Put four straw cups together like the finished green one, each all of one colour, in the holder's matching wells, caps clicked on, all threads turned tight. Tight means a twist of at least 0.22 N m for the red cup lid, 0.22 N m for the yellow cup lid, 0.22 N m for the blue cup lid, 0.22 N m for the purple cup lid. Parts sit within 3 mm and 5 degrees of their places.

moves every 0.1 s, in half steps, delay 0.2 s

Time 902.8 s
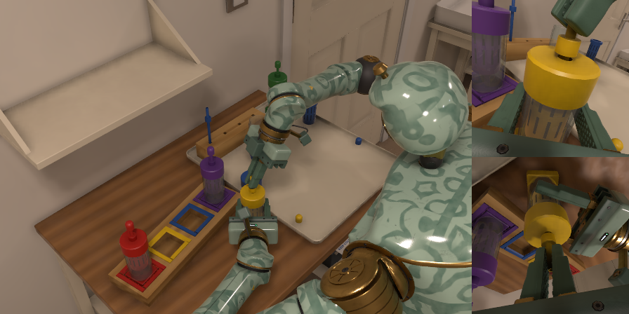C541 R500717473464591479549500413007e574680530 L500736478502514599600501498054e471711360

R500500500500500500526
hold
hold
hold
R502494499
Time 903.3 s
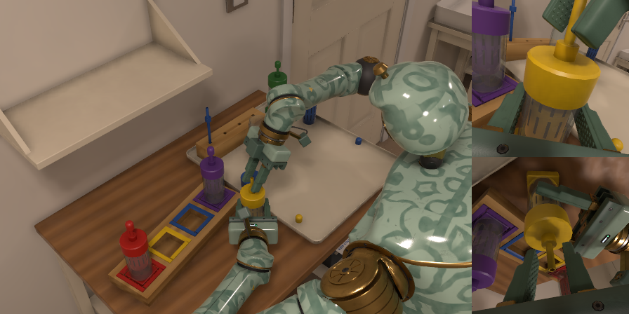C541 R500718473464591479549500413033e574681530 L500736478501514599600501498054e471711360

R504466500502498499500
R510444502504498498500
R539462507507494492500
R570498513513490486500
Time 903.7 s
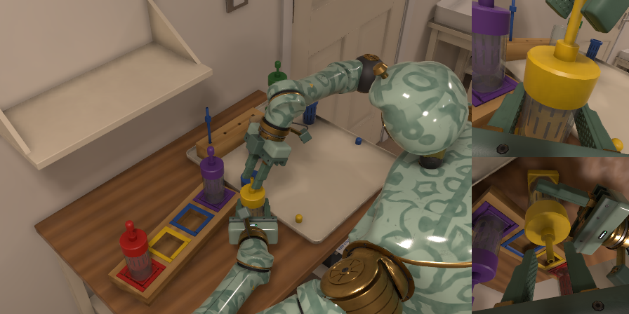C541 R501712473464591480550501413033e573677530 L500736478502514599600501498054e471711360

R581538517518486482500
R580570515518484477500
R575586515517482476500
R570590513517482476500
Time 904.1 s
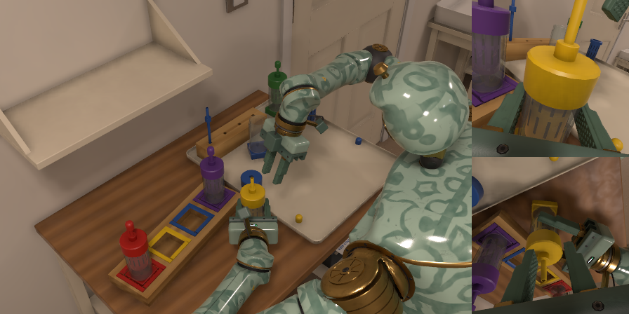C541 R516718476477597488558503419033e579674533 L500736478502514599600501498054e471711360

R558592512518484477500
R546592510514486479500e493520495
R530580505510490484500e486520491
R515560503506494490500
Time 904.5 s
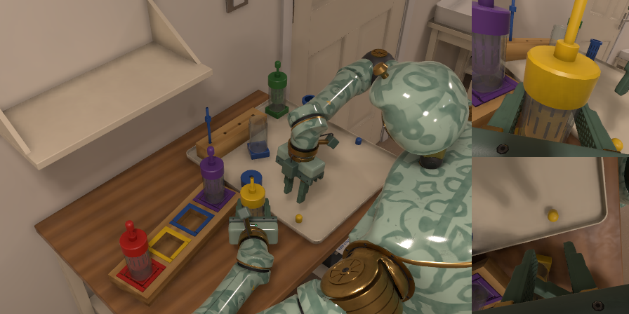C541 R529738479495600497568501427033e580679534 L500736478502514599600501498054e471711360

R507532501
R502510499502498499500
hold
hold
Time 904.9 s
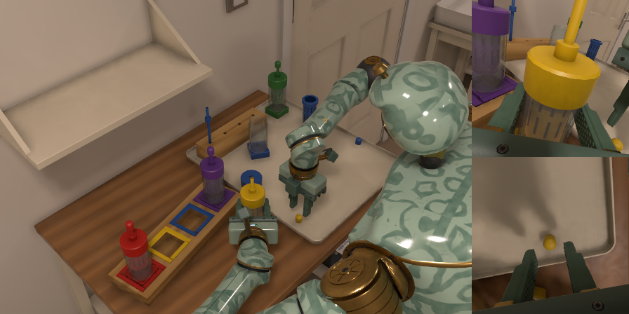C541 R531746479499600500571500429033e578682533 L500736478502514599600501498054e471711360

R501516502
R499532503
R498536501499502498500
R499528498
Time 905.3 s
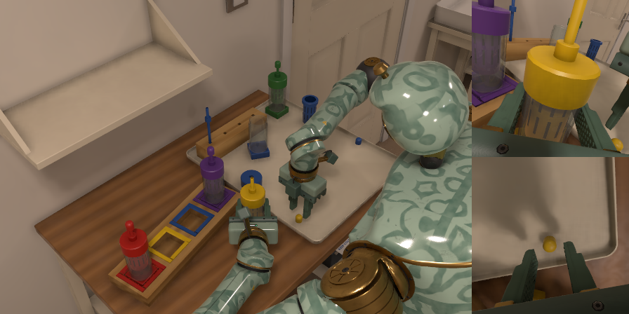C541 R531749479500600500571500429033e578683533 L500736478502514599600501498054e471711360

R500520500
R502512499
hold
hold
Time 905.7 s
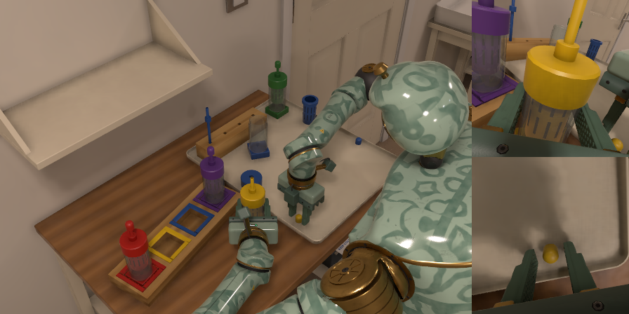C541 R531755479501600500570499429033e578687532 L500736478502514599600501498054e471711360

R500498500500500500468
hold
hold
hold
R500494500
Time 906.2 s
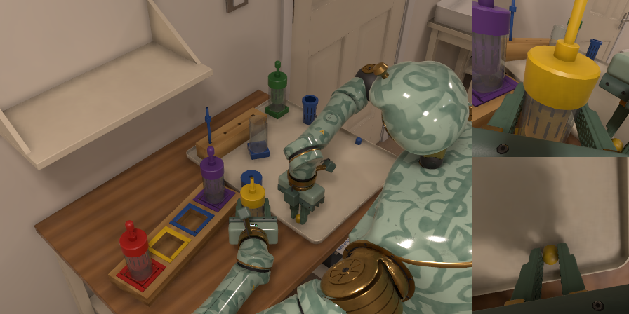C541 R531755479501600500570499429017e578687532 L500736478502514599600501498054e471711360

R499472498
R497444499
R487422498
R478410496
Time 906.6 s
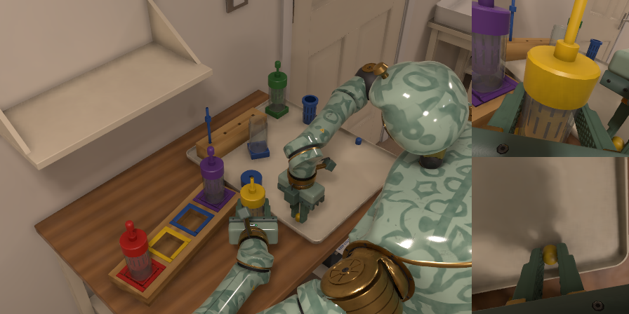C541 R530751479500600500570500429017e578684532 L500736478502514599600501498054e471711360

R467408493
R459410490
R452414489
R447418489
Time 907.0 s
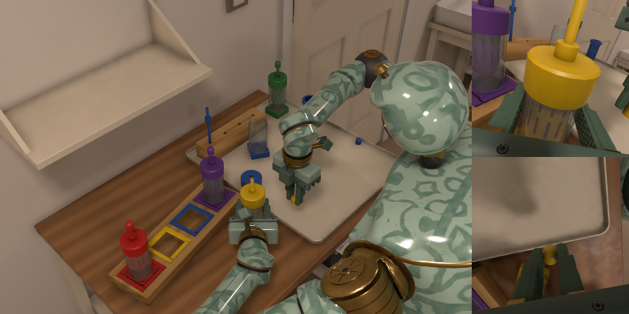C541 R525732478500600500570500429017e573672530 L500736478502514599600501498054e471711360

R444420488
R444420488
R443424489
R443436489501500502500
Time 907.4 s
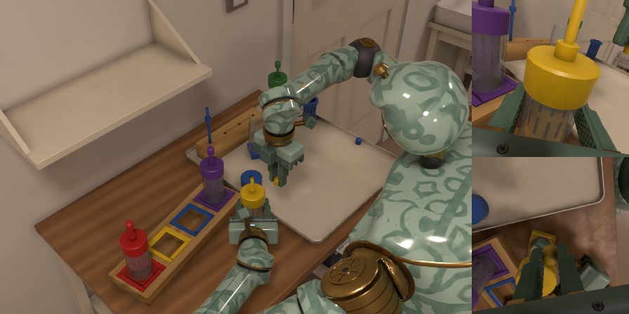C541 R513714476501600500570499429017e565661523 L500736478502514599600501498054e471711360

R452468491
R467500493
R483510498
hold
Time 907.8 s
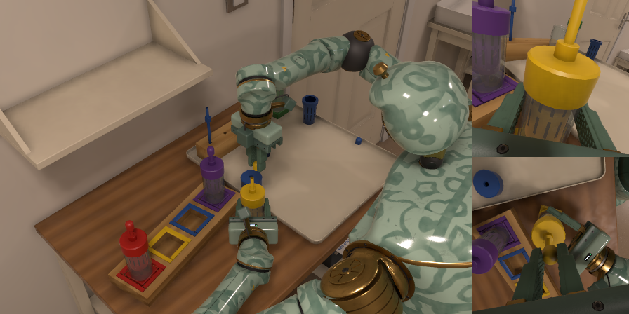C541 R502704474501600500570499429017e559656516 L500736478502514599600501498054e471711360

hold
R502500499
hold
hold
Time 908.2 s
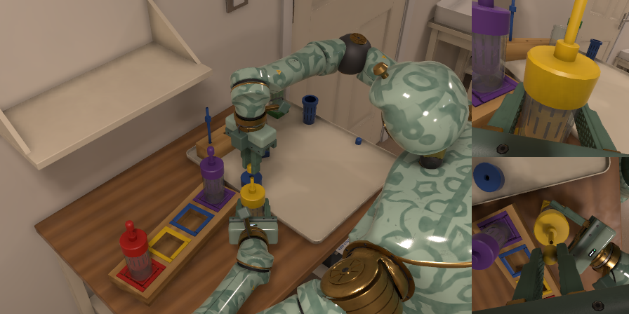C541 R500705473500600500570500429017e559656515 L500736478502514599600501498054e471711360

R502512499
R504524498
R502528499
R502524499
R502522499
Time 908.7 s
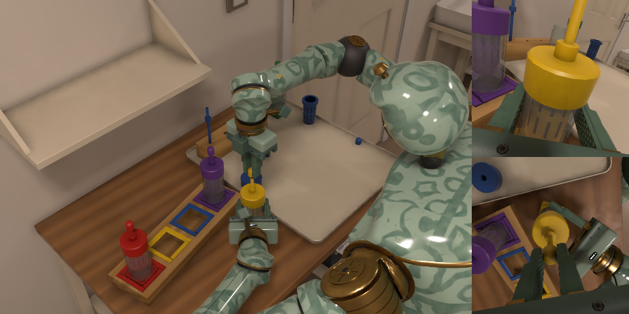C541 R501709473500600500570500429017e559659516 L500736478502514599600501498054e471711360

R502518499
R500514500
R500510500
R500512500
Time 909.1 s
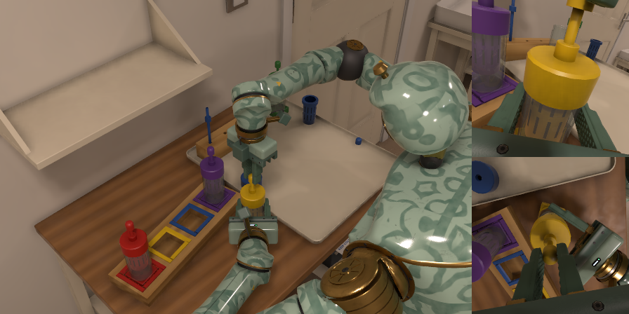C541 R501713473500600500570500429017e559661516 L500736478502514599600501498054e471711360

R500514500
hold
hold
R500500500
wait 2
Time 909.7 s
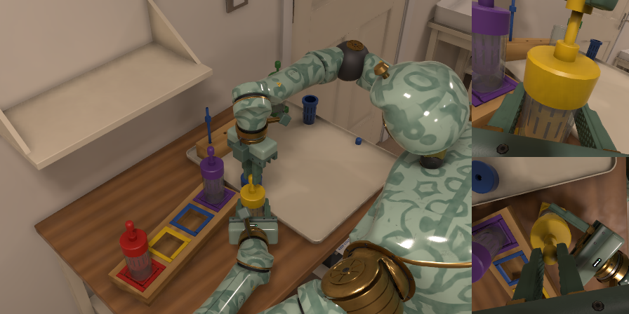C541 R501713473500600500570500429017e559661517 L500736478502514599600501498054e471711360

hold
R500500500500500500517
hold
hold
hold
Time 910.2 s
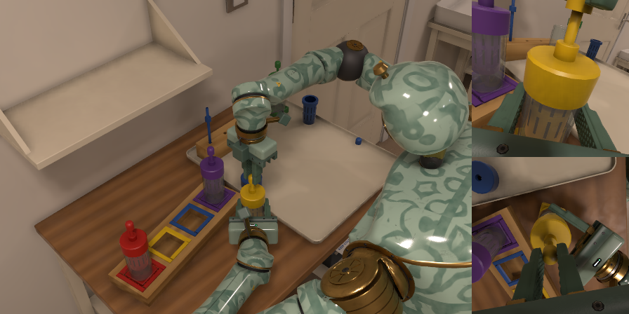C541 R501713473500600500570500429034e559661516 L500736478502514599600501498054e471711360

hold
R501480502 L499478498500496500500
R503456505 L495448496500492500500
R504454534 L478438480500482500500
R508472572 L455452458500472500500
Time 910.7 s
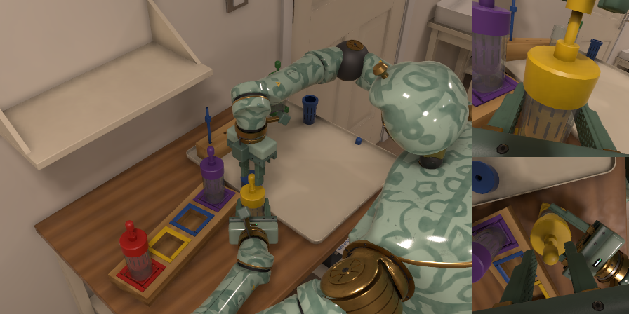C541 R501710474500600500570500429034e559658516 L500733478500514599600500500054e470708360

R509494599 L443470446500466500500
R508512606500500500538 L442484445502462499500
R509522604 L444494444503462501500
R509526604 L445498443501462502500e512506467
